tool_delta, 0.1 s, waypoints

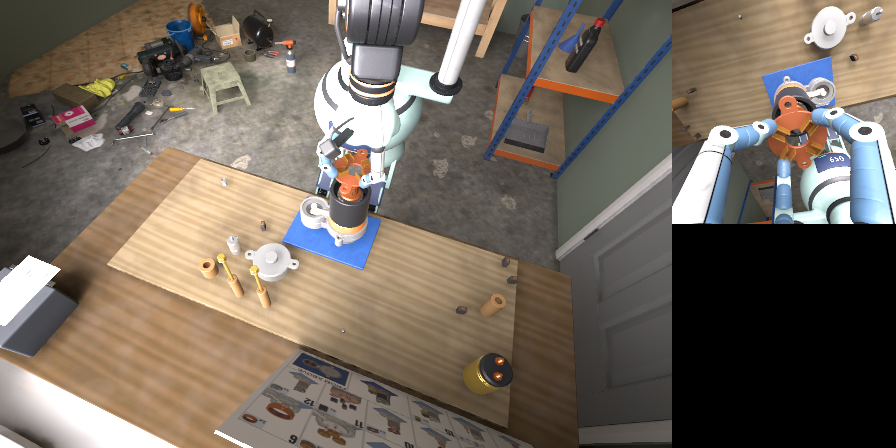R 55 399 383, 0 100 -1, -41 0 91, 57, tips 0 -18 146, 37 22 147, -42 24 147. Base. Camera 1438, 3 82 57, 100 -4 0

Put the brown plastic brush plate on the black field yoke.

R501501513499500500486t500503499i489496498m510497499 B499500500
